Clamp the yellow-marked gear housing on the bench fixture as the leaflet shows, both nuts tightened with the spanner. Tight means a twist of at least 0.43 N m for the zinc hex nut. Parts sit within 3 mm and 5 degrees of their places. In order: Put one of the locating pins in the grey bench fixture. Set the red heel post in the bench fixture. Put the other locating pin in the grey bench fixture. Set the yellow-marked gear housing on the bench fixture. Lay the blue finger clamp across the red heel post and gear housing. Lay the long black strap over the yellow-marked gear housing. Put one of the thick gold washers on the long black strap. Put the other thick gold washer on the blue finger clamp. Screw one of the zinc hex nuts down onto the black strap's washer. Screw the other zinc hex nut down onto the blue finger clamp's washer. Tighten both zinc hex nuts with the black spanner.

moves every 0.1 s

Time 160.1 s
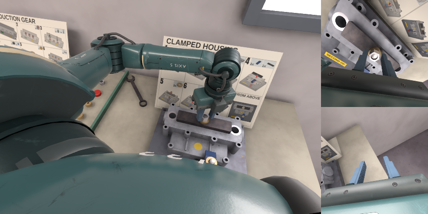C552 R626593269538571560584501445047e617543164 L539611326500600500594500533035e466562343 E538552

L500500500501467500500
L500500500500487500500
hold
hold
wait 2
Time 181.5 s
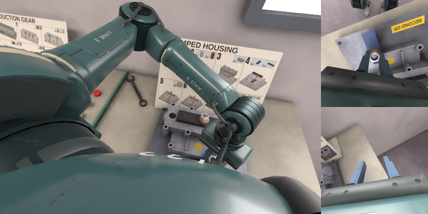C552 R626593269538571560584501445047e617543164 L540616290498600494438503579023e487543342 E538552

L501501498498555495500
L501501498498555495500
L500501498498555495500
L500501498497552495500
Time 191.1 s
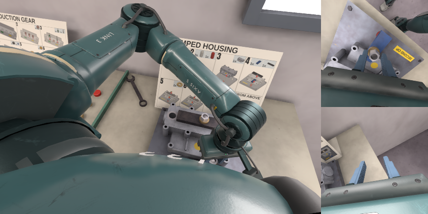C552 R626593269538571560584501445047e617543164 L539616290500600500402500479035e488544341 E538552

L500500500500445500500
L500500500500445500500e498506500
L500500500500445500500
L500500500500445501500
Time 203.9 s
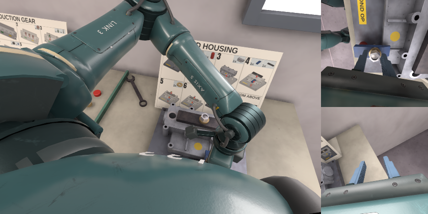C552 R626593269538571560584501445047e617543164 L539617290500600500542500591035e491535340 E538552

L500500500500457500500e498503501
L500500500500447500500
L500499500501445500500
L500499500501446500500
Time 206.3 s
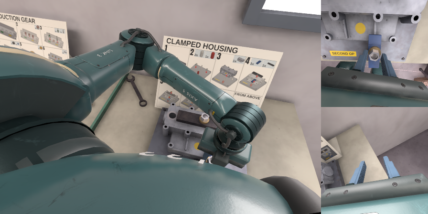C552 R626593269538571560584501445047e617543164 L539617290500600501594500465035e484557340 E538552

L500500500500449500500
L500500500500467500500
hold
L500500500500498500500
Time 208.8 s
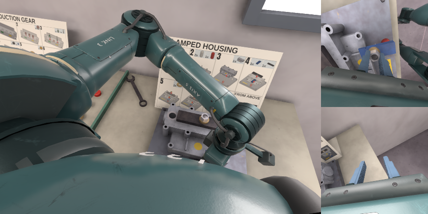C552 R626593269538571560584501445047e617543164 L539617290500600500432500426023e487547341 E538552

hold
L500500500499522500507e502493500
L500500500499544500500
L500500500500554500500
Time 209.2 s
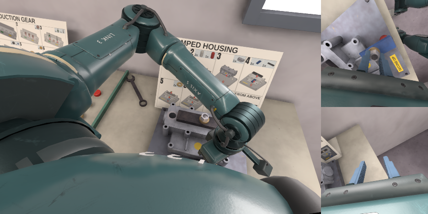C552 R626593269538571560584501445047e617543164 L539617290500600500409500460024e488544341 E538552

L499500500500554500500
L499500500500555500507
L499500500500555500500
L499500500500555500500
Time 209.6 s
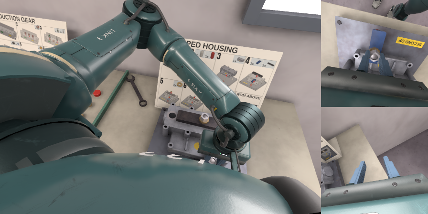C552 R626593269538571560584501445047e617543164 L539617290500600500407500538024e489541341 E538552

L499500500500554500500
L499500500500555500500
L499500500500552500500
L499500500500533501507
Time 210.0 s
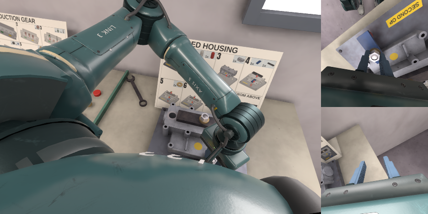C552 R626593269538571560584501445047e617543164 L539617290500600500457500590027e490538341 E538552

L499500500500513501507
L500500500500503500507
hold
hold
hold
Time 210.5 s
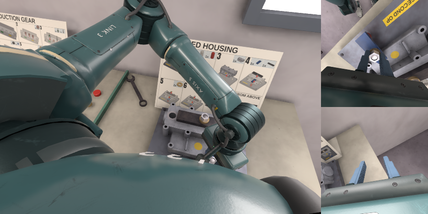C552 R626593269538571560584501445047e617543164 L539617290500600500461500592026e490538341 E538552

L500500500500500500514
hold
hold
hold
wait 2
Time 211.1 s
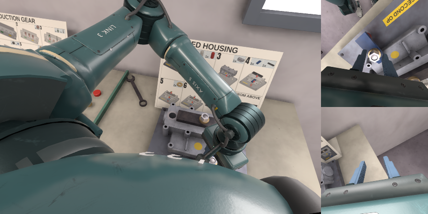C552 R626593269538571560584501445047e617543164 L539617290500600500461500592040e490538341 E538552

L500493501
L500481502500499500500
L496477507500491500500e490482504
L490482516499480501500
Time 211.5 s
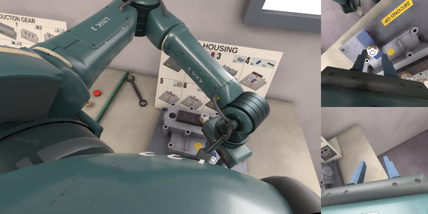C552 R626593269538571560584501445047e617543164 L538610292500600500453500588040e488534342 E538552

L486490523499471501500
L485494525499468501500
L485496525499467501500
L485496525498467501500
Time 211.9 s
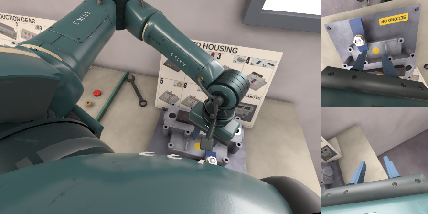C552 R626593269538571560584501445047e617543164 L532608303499600497418501557040e475532345 E538552

L485495526498467501500
L485495525499468501500
L485496525499467501500e472496501
L485496525499467501500
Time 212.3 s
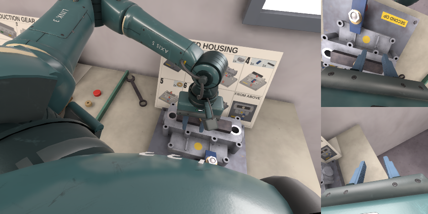C552 R626593269538571560584501445047e617543164 L526606312500600495402501518040e461531347 E538552

L486496526499467501500
L486496526499468500500
L486496526499468500500
L485495525499467500500
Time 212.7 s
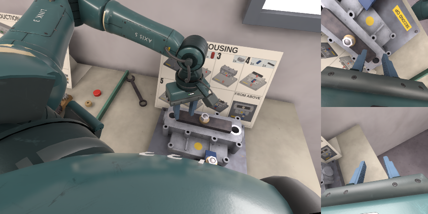C552 R626593269538571560584501445047e617543164 L519604325503600493407501464040e448531347 E538552

L486495525499467499500
L486496526499467499500e474498494
L486496526499467499500
L486496526499468499500
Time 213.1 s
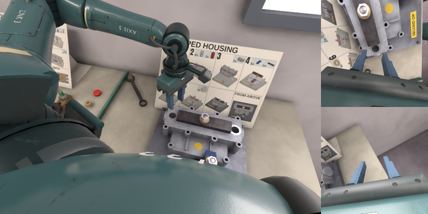C552 R626593269538571560584501445047e617543164 L514602334508599494430501429040e437531344 E538552

L486496526500468499500
L486496526500468499500
L486495527500467499500
L485495527500467498500
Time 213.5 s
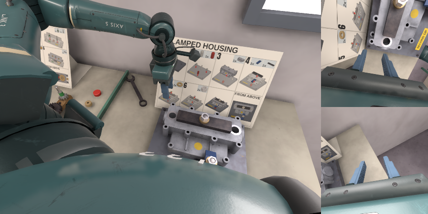C552 R626593269538571560584501445047e617543164 L507600347513599498477501403040e428532341 E538552

L485495527500467498500e484497492
L485496527500467499500e488498494
L486496527501467499500e488501494
L485496527501468499500e489500494
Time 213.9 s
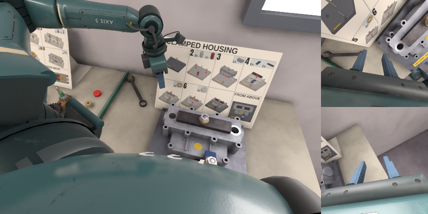C552 R626593269538571560584501445047e617543164 L500598358514599505525501403040e421532338 E538552

L485495527501467498500
L485495528502467498500
L484496528502467499500
L484496527502467499500
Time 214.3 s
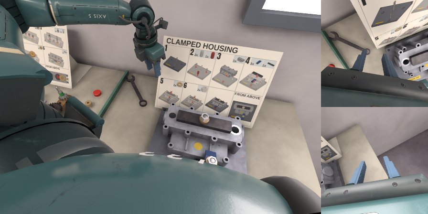C552 R626593269538571560584501445047e617543164 L494596370513598513568501426040e418532336 E538552

L484495527502467499500
L484495527502467499500
L484495527502467499500
L484496527502467500500
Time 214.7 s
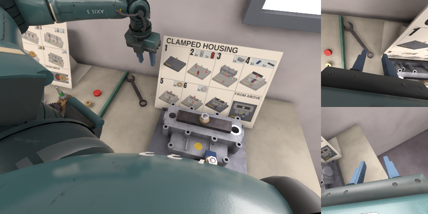C552 R626593269538571560584501445047e617543164 L487594382506598520594501467040e417532336 E538552

L484496527502467500500e507496504
L484495527503467500500e506494503
L483495525503468500500
L483495525502469500500
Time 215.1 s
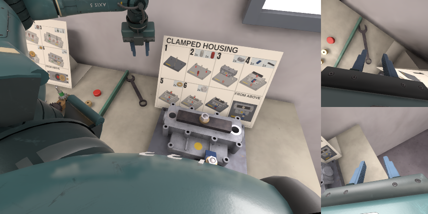C552 R626593269538571560584501445047e617543164 L479592393496597523599501514040e420530337 E538552

L486496522502473500500
L490497516502479500500
L494498510501487500500
hold
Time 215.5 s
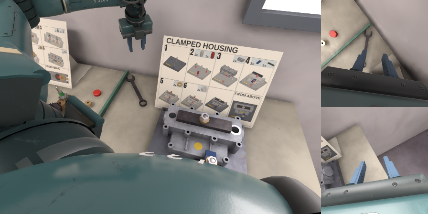C552 R626593269538571560584501445047e617543164 L475590399490597522591500540040e423530339 E538552

L499500501500499500500
hold
hold
B496501500
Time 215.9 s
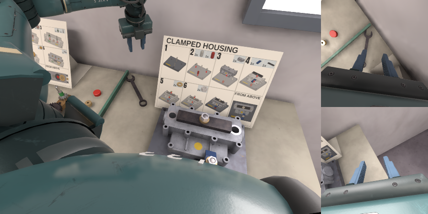C552 R626593269538571560584501445047e617543164 L475590399490597523591500540040e424530339 E538552

B484505500
L500500499 B469509500
R497498498500500499500 B459512500
B459512500
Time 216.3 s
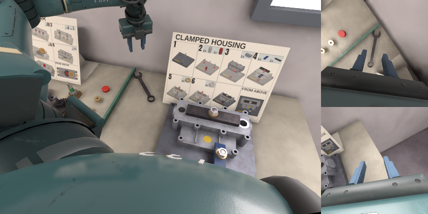C552 R626593269539571559584500445047e620543165 L476591399490597523591500540040e426530341 E538552

B470509500
B487504500
hold
hold
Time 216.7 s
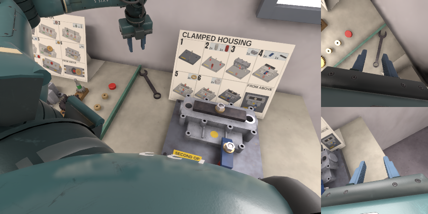C552 R626593269539571559584500445047e617543163 L475591399490597523592500540040e423530339 E538552

L500500500
hold
hold
hold
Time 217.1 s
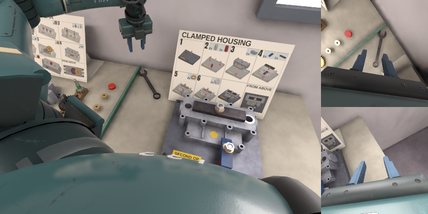C552 R626593269539571559584500445047e617543164 L475591399490597523592500540040e424530339 E538552

L502510503
L503521506
L505533510
L506540513500499500500
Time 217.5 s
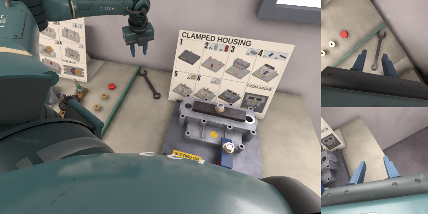C552 R626593269539571559584500445047e617543164 L477601402490597522591500541040e427532340 E538552

L507546514
L507546514
L507545514
L507541513500499500500
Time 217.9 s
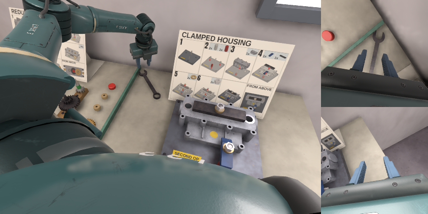C552 R626593269539571559584500445047e617543164 L480620408490597522591500542040e437540344 E538552

L506532510
L504523507
L502511504
hold
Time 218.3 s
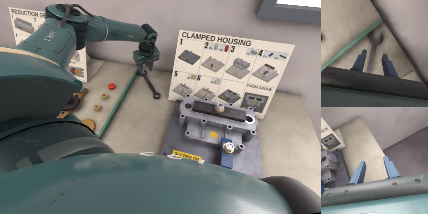C552 R626593269539571559584500445047e617543164 L481628411489597522591500542040e444545345 E538552

hold
hold
L497507502
L496515504
L496520504500499499500
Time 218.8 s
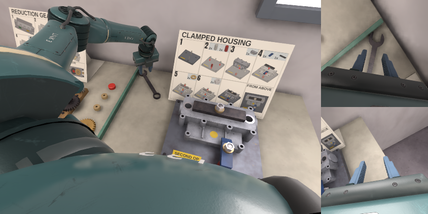C552 R626593269539571559584500445047e617543164 L480631412489597522591500542040e445547346 E538552

L497520503
L497518502
L499514501
L500508501
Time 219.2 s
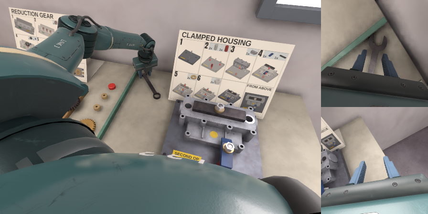C552 R626593269539571559584500445047e617543164 L479638413490597522590499543040e448551345 E538552

hold
hold
hold
hold
L499500500500500500460
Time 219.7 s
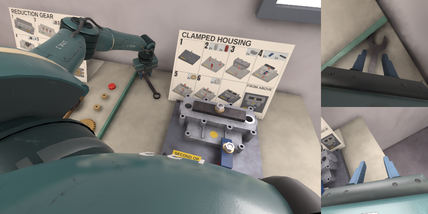C552 R626593269539571559584500445047e617543164 L479639413490597522590499543039e448552345 E538552

hold
L500500500
hold
hold
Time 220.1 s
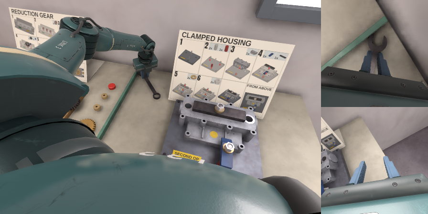C552 R626593269539571559584500445047e617543164 L479639413490597522590499543016e448552345 E538552

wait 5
L501500500
hold
hold
hold
L500489501e498491502
L501476499500501500500
L505465492500504500500
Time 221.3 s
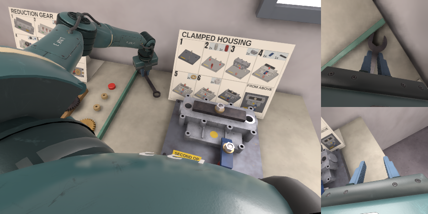C552 R626593269539571559584500445047e617543163 L480635413490597523591499542016e446548345 E538552

L510463482499508500500
L516469471499513500500
L521478462499518500500
L524483456500520500500
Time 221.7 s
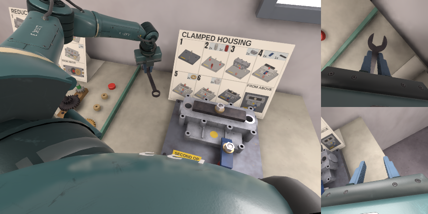C552 R626593269539571559584500445047e617543164 L486622401494597524597500525016e437540344 E538552

L525483456500520499500
L525483456499520500500
L524483457499520500500e492492498
L524484456499521500500e496492498
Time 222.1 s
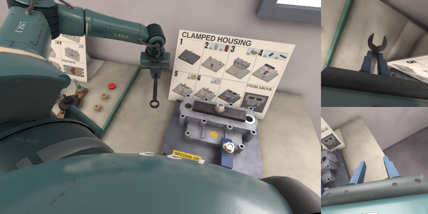C552 R626593269539571559584500445047e617543164 L496615383501597525600500495016e431537342 E538552

L524483455499521500500e499492499
L525483455499520500500e503494501
L525484456499520500500e506494502
L526484457499520499500e510494503
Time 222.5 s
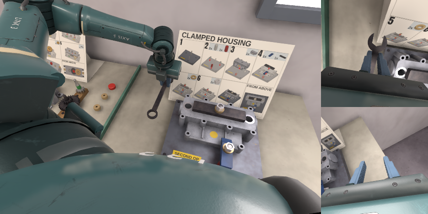C552 R626593269539571559584500445047e617543164 L507609364508597523594500466016e431534342 E538552

L527486458499520500500e515493505
L532489460499521500500
L537493463499520500500
L539495463499520500500
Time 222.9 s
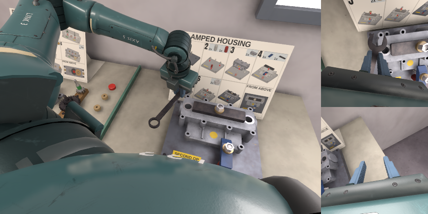C552 R626594269539571559584500445047e617543164 L518605349514597520582500442016e441533345 E538552

L539495464499520500500e539496506
L537495466499519500500e539494504
L534496469499518500500
L526502477500513499500
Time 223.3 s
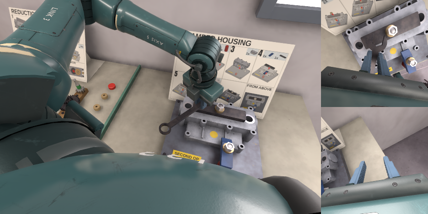C552 R626593269539571559584500445047e617543164 L537603332519597514559500419016e457530347 E538552

L515508486500507499500
L506506494500503500500
hold
hold
